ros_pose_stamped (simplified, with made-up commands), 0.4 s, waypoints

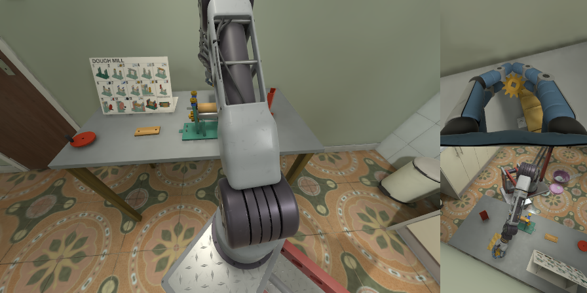R 883 -576 93, 33 -58 -74, -87 -49 0, 0, tips 18 -8 146, 18 5 146, -18 27 147, -18 -28 147. Base. Head -51 47. Camera 291 128 480, 43 -53 -73, -78 -62 0
pose: {position: {x: 0.8830, y: -0.5756, z: 0.0929}, orientation: {x: 0.807, y: -0.469, z: 0.310, w: 0.181}}
gripper: {position: 0.0000}
thumb: {thumb_x: 0.0181, thumb_y: -0.0082, thumb_z: 0.1462}
index: {index_x: 0.0184, index_y: 0.0047, index_z: 0.1465}
middle: {middle_x: -0.0184, middle_y: 0.0272, middle_z: 0.1467}
ring: {ring_x: -0.0184, ring_y: -0.0275, ring_z: 0.1466}
base: {forward: 0.0000, left: 0.0000, turn_left: 0.000}
head: {pan: -0.898, tilt: 0.817}

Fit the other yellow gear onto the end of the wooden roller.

pose: {position: {x: 0.8871, y: -0.4532, z: 0.1014}, orientation: {x: 0.897, y: -0.325, z: 0.170, w: 0.248}}
thumb: {thumb_x: 0.0181, thumb_y: -0.0059, thumb_z: 0.1452}
index: {index_x: 0.0184, index_y: 0.0008, index_z: 0.1447}
middle: {middle_x: -0.0184, middle_y: 0.0222, middle_z: 0.1457}
ring: {ring_x: -0.0184, ring_y: -0.0225, ring_z: 0.1456}
head: {pan: -0.895, tilt: 0.817}
